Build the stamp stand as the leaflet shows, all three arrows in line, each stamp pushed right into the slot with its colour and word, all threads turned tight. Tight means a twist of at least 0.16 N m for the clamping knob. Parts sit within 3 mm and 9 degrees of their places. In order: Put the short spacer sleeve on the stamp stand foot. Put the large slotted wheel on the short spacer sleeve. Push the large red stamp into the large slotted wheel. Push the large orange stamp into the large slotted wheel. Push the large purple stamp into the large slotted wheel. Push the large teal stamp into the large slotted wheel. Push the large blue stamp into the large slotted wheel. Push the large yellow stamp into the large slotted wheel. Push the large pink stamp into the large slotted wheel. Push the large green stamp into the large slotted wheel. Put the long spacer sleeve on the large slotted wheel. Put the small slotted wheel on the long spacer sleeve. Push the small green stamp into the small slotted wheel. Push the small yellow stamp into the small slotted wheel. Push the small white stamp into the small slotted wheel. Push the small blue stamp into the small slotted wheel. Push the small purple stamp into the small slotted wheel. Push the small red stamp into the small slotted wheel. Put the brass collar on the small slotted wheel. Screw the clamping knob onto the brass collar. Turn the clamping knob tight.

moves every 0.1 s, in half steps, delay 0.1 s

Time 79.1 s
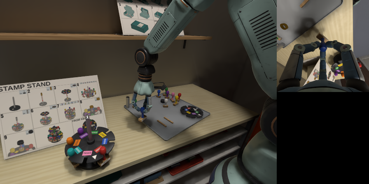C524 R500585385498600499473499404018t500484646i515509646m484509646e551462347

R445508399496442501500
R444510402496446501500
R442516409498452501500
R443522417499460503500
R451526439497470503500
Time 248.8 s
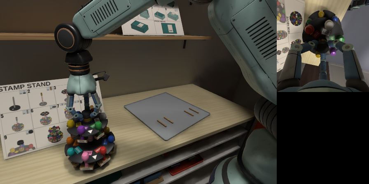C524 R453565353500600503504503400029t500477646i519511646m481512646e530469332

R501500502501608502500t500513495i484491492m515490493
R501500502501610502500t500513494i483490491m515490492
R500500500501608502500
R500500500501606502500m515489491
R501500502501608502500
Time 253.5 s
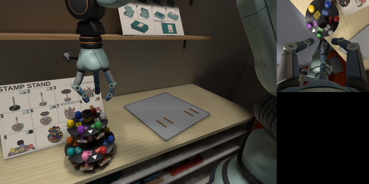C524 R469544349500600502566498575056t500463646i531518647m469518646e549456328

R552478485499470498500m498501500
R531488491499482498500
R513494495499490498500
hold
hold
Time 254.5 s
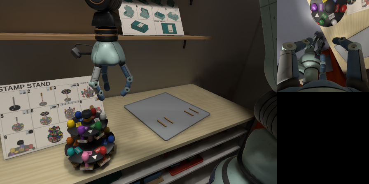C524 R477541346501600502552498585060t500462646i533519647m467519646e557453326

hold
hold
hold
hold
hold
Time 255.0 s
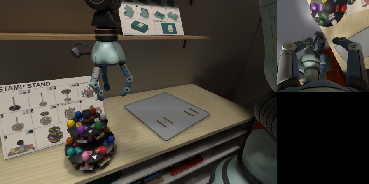C524 R477541346501600502552498585060t500462646i533519647m467519646e557453326

done
